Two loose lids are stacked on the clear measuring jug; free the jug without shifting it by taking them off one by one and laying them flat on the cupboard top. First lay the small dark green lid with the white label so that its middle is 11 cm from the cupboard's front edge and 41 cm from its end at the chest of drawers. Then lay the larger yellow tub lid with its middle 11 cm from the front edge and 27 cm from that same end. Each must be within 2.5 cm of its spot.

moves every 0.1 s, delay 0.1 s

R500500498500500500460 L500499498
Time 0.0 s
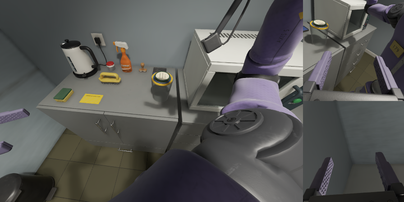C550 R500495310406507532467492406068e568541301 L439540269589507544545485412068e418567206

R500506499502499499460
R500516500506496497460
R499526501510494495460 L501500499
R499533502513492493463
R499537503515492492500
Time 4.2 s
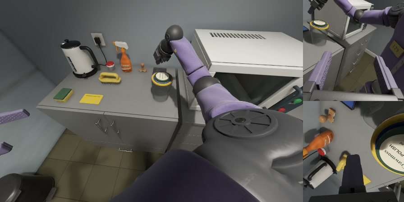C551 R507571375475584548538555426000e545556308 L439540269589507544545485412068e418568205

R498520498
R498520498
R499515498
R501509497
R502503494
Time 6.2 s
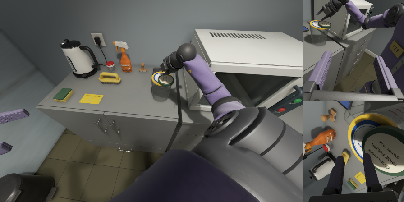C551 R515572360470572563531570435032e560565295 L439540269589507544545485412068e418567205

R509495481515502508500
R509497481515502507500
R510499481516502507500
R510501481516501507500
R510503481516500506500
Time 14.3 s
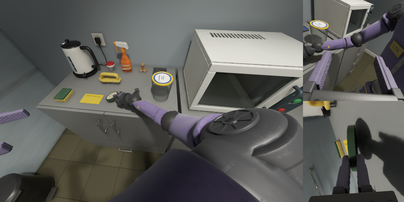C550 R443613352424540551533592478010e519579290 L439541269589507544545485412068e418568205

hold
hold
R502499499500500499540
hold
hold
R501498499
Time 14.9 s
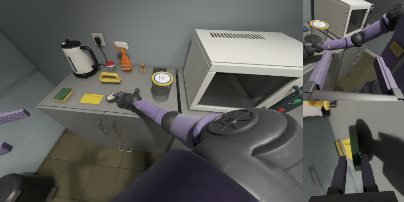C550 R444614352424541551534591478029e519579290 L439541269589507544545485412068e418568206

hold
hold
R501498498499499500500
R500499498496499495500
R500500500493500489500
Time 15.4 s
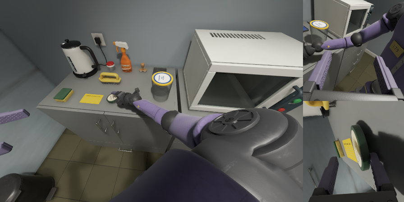C550 R443614352424542550535591477050e519579290 L439541269589507544545485412068e418568206

R500501500490501485500
R501502499490501484500
R503502497491500486500
R506501495492500487500
R510499494493500490500
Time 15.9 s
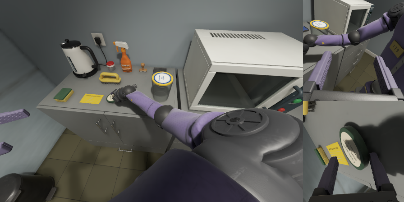C550 R444615352439569541557573462050e513575293 L439541269589507544545485412068e418568205

R512495493495500494500
R513485492497500496500
R512473492498500497497
R513460496499502499500
R516452500500505500497
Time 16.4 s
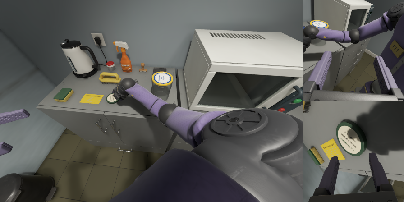C550 R449607349447577536564564457047e516575295 L439541269589507544545485412068e418568205

R522450504500507500500
R528452509499509499497e514484518
R534458514497511498500e514480520
R540464518496512497497e512480517
R544471522496512496500e511481514
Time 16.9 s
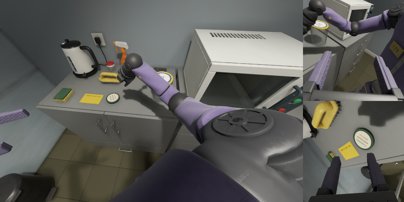C550 R464582354456579542557561445039e525569302 L439540269589507544545485412068e418567205

R546477524496512496497e511481513
R548483526495512496500e511482511
R549489527495512496497e514479511
R550496527495511496500e517478510
R549500526495509496497e513481508
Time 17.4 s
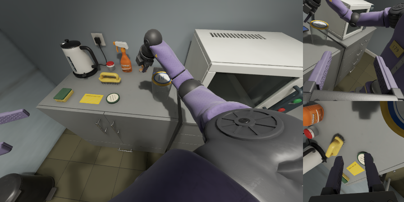C551 R489573368472586542547551428033e533559308 L439541269589507544545485412068e418568205

R541504522496507498500e507487505
R530506516498504499497
R517504507
R505501501500501499497
hold
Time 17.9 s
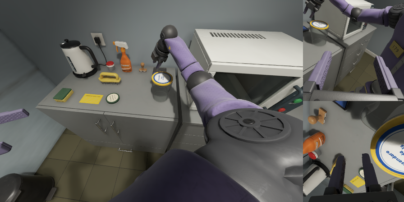C551 R506575377478589539542545421024e539553310 L439540269589507544545485412068e418567205

R500499498501500500497
hold
R500499497500500500497
hold
R500499498500500500497
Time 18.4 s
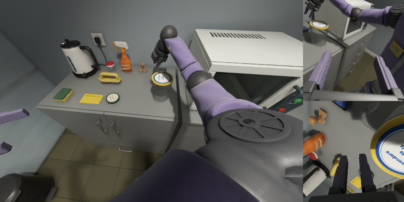C551 R506575377479589540542545421018e539553310 L439540269589507544545485412068e418567205

hold
R500499498500500500497
hold
R501499498500500500497
hold
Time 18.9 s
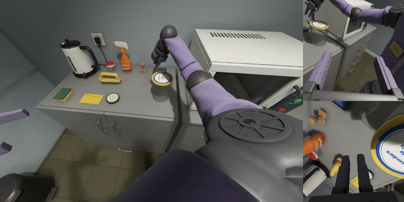C551 R505575377479589539542545421008e539552310 L439540269589507544545485412068e418567205

R500499498501500500497
hold
R500500498
R500506499
R499513500500499500500
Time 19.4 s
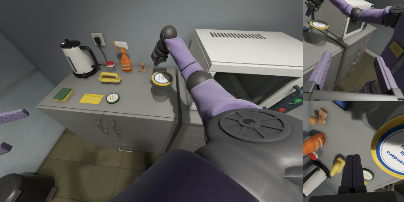C551 R505575377479589540542545422000e539553310 L439540269589507544545485412068e418567205

R498516500
R498517500
R499513499
R501508497
R503503494
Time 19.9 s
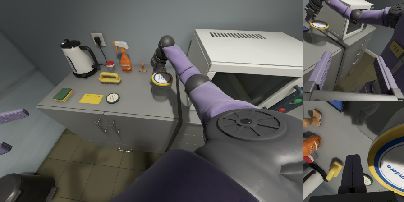C551 R505584378479589540543545422000e538555309 L439540269589507544545485412068e418567205

R504500491
R505498489
R506498488
R507499487
R507499487
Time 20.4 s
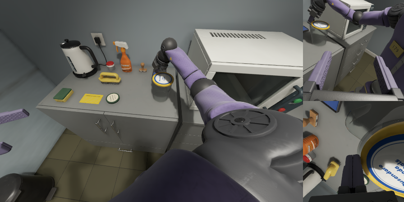C551 R507584373479589540543545422000e543558307 L439540269589507544545485412068e418567205

R505499490e503504497
R503497493500500501500e500503498
R502489492503500502500e504502498
R502480490506500503532
R505479484511501506500
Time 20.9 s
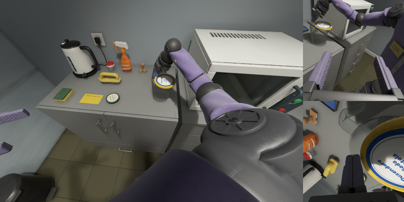C551 R509581369477587543542549423000e548560305 L439540269589507544545485412068e418567205

R507483478514501508500
R508488475515500509500e528514474
R508492476516500509500
R509495477516501509500
R511498476516501509500
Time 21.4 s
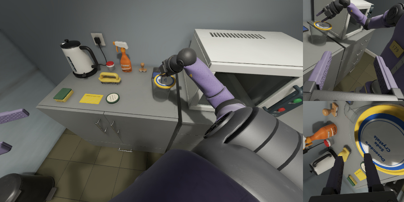C550 R513574358465568565532573440032e562565293 L439540269589507544545485412068e418567206

R512499476516501509500
R513500477517501509500
R514503479517501509500
R514504479516500508500
R514506480516500508500
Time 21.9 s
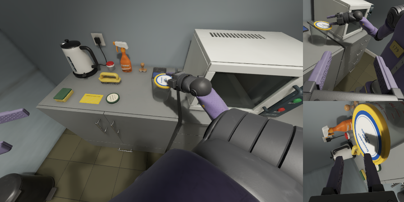C550 R519574346457538582517592466032e567577266 L439540269589507544545485412068e418567206

R513508483516500509500
R512511486516500509500
R511514489516499508500
R508516495513499507500
R504516500510500505500
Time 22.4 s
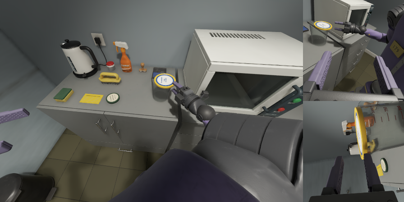C550 R526580339453506588503600495032e570576246 L439540269589507544545485412068e418567207

R500509501505500503500
hold
hold
hold
R501499499
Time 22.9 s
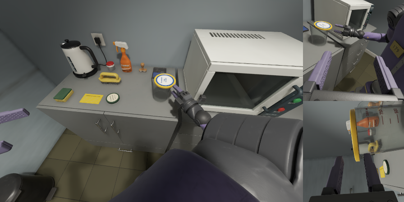C550 R526584339453499588499600501032e571575247 L439540269589507544545485412068e418567206

hold
R500500502
R497500508
R495500512
R494500513
R494500511
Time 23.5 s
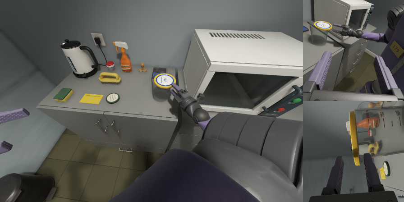C550 R524584342453499588499600501032e570576250 L439540269589507544545485412068e418567206

R496499509
R497499505
hold
hold
R501499499501500500497
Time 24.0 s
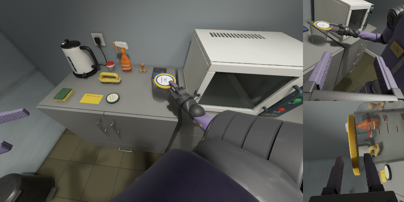C550 R522584347453499588499600501032e568579254 L439540269589507544545485412068e418567206

hold
hold
R500499499500500500497
hold
R501499499500500500497
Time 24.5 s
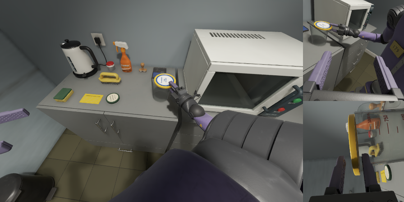C550 R522584347453498588499600502026e568579254 L439540269589507544545485412068e418567206

hold
R500499499500500500497
hold
R501499499500500500497
hold
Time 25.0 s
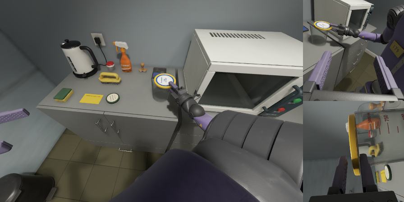C550 R522584347453498588499600501017e568579254 L439540269589507544545485412068e418567206

R500500499500500500497
R500500499
R501499499500500500497
hold
R500499499500500500497
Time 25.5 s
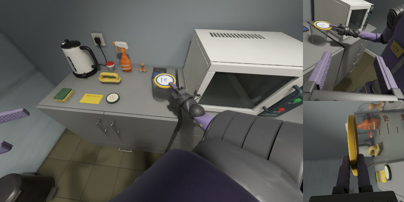C550 R522584347453499588499600501011e568578254 L439540269589507544545485412068e418567206

hold
hold
hold
R501496498500500500497
R501491498
R501483498
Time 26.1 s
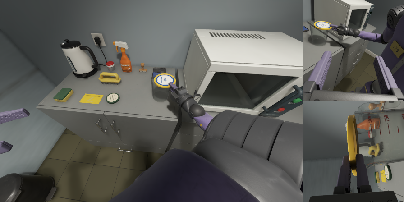C550 R522583347453499588499600501009e568579254 L439540269589507544545485412068e418567206

R501479497
R501486498
R501495499
R500498499
hold
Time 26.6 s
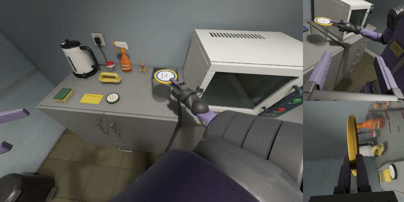C550 R523577347453499588500600501008e568579253 L439540269589507544545485412068e418567206

R499499498501499500500
R489498493500497500500
R476496488499495500500
R463493486499491499500
R455491487497489498500
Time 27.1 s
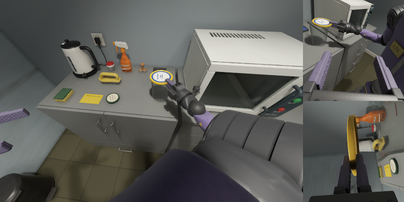C550 R515576343448499585500600500008e565580253 L439540269589507544545485412068e417567206

R451492492495488496500
R451496497493487494500
R455508502491488493500
R460521507491489491500
R470533508492491491500
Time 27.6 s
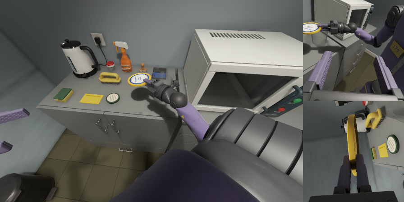C550 R489576342431515571510599489008e555586264 L439540269589507544545485412068e418567206

R480543507493494492500
R488548505493496493500
R494549503495497495500
R498545502497499496500
R500537501498500497500
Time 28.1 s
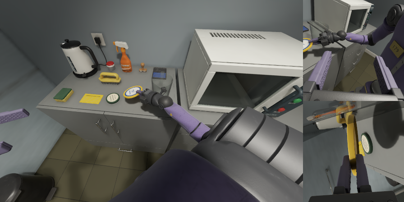C550 R480601346428531562524595480008e551585274 L439540269589507544545485412068e418567206

R500525499498499498500
R501516499
R501510499
R501506499
hold
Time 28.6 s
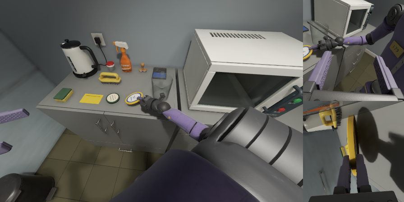C550 R480612346428534561526594478009e551584276 L439540269589507544545485412068e418567206

hold
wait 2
R500500499500501500540
R500500499500501500540
R501500499500500500540
R501499500500499500540
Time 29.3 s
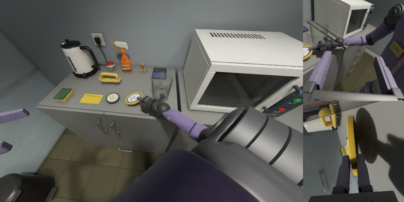C550 R480612346429534562526594478018e550585276 L439540269589507544545485412068e418567206

R501499499500500500527
hold
R500499499499500499500
R499500500496499495500
R498501501493500491500
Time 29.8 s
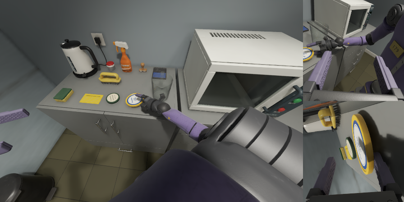C550 R480612346429535561526594477060e550585276 L439540269589507544545485412068e418567206

R498501501490500489500
R498501501489500487500
R500502500489500487500
R501502499489500488500
R504502497491500489500
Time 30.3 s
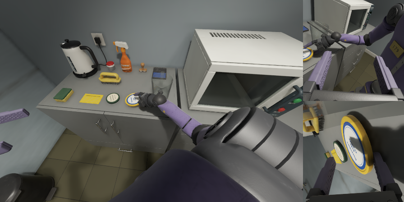C550 R479614347439559552545581461060e545585279 L439540269589507544545485412068e418567206

R506502495492500490500
R508501493494500492500
R509498492496500495500
R510492490497500496500
R510484489497500497508
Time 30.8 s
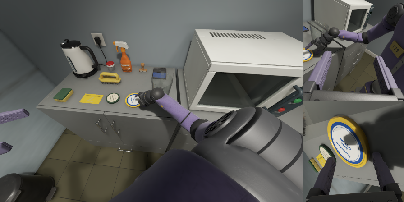C550 R482614344450575543557566451060e545583283 L439540269589507544545485412068e418567206

R505473486497500497500e502497503
R500463483497500497500e497496507
R496458482496500496500e492494514
R494458481496500495500e487492519
R495464483496500496500e485491518
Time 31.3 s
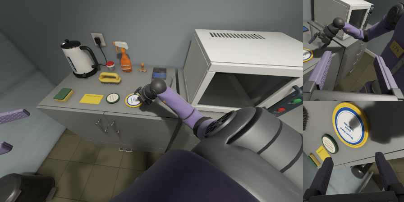C550 R483599337455581539561559447068e546581286 L439540269589507544545485412068e418568206

R497473488497499497500e489490517
R498485493498499498500e494492512
R500494497
hold
hold
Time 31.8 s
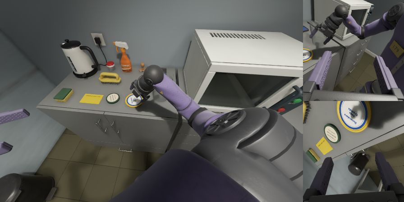C550 R482587331460585535564553445068e542577293 L439541269589507544545485412068e418568206

hold
hold
R499500500
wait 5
R500500499
hold
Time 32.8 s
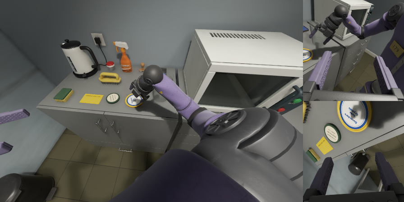C550 R481587332460585534564553445068e542577293 L439541269589507544545485412068e418568206

hold
hold
hold
hold
hold
